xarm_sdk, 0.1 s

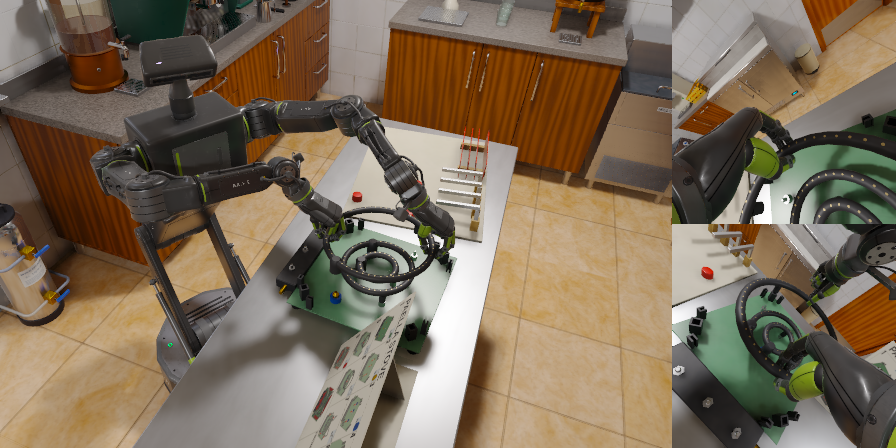R 487 137 1065, 0 0 -100, 72 70 0, 13, tips 15 34 125, 23 61 125, 6 61 125, -10 43 56, -22 42 51. L 694 315 1063, 0 0 -100, -80 -59 0, 11, tips 15 -32 124, 24 -58 125, 6 -59 125, -10 -43 56, -22 -41 51. Base. Camera 1250 -475 1948, -58 49 -65, 62 78 3
right.set_servo_cartesian([487.1, 137.1, 1065.5, -179.9, -0.1, 134.2])
right.set_gripper_position(112)
right.move_thumb(14.6, 33.6, 124.5)
right.move_index(23.3, 61.3, 125.2)
right.move_middle(6.0, 61.2, 125.4)
right.move_ring(-9.9, 42.8, 55.6)
right.move_little(-21.8, 41.5, 50.8)
left.set_servo_cartesian([693.9, 314.5, 1062.8, -179.7, 0.1, -53.5])
left.set_gripper_position(100)
left.move_thumb(14.8, -32.2, 123.9)
left.move_index(23.8, -58.2, 125.4)
left.move_middle(6.1, -58.7, 125.0)
left.move_ring(-10.5, -43.1, 55.6)
left.move_little(-22.0, -41.5, 50.9)
base.move(0.0, 0.0, 0.0)

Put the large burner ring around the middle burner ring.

right.set_servo_cartesian([487.4, 138.5, 1051.5, -180.0, 0.0, 134.3])
right.set_gripper_position(0)
right.move_thumb(15.9, 54.5, 117.2)
right.move_index(21.8, 50.4, 121.3)
right.move_middle(5.5, 50.2, 120.7)
right.move_ring(-10.1, 42.6, 55.7)
right.move_little(-21.3, 41.1, 51.2)
left.set_servo_cartesian([695.1, 316.4, 1050.5, -179.7, 0.1, -53.6])
left.set_gripper_position(0)
left.move_thumb(16.0, -52.1, 116.9)
left.move_index(21.8, -47.6, 121.6)
left.move_middle(5.2, -50.0, 120.4)
left.move_ring(-10.3, -42.6, 55.6)
left.move_little(-21.5, -41.4, 50.8)
